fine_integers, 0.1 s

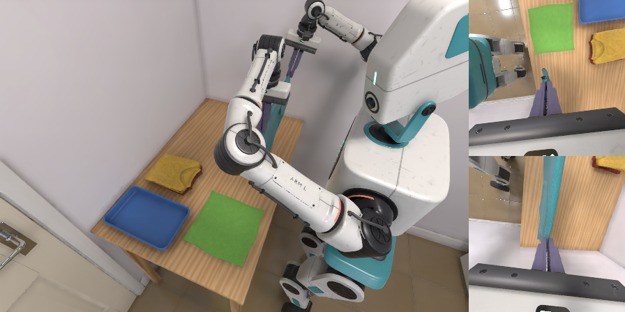R 456 -384 1157, 17 3 -99, 97 16 17, 4. L 396 3 1156, 0 0 -100, 99 16 0, 3. Base. Camera 160 555 1662, 36 -57 -74, -85 -52 -1
45587,-38360,115672,19626,23021,1944,394,39579,342,115607,-20403,-23862,32,329,0,0,0

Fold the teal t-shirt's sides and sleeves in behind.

44936,-38435,115668,19545,22922,2178,49,39048,252,115607,-20401,-23857,30,0,-9,3,2
